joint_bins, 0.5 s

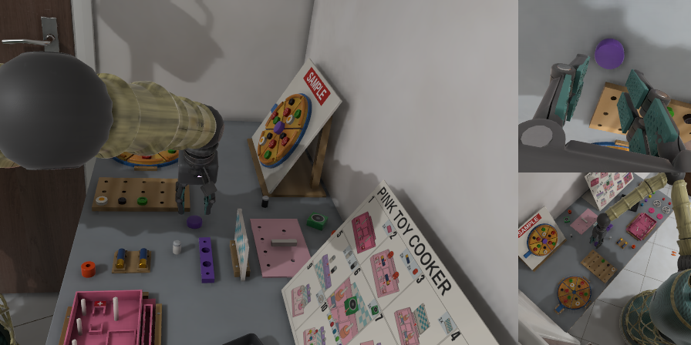R joints 129 55 38 118 -71 -49 -23, 663 -254 55, 10 28 -96, -93 36 1, 46. Torso joints 529. Camera 280 -1102 683, 47 73 -50, 87 -48 11

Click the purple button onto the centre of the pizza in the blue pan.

121 126 124 127 122 137 129 104 128
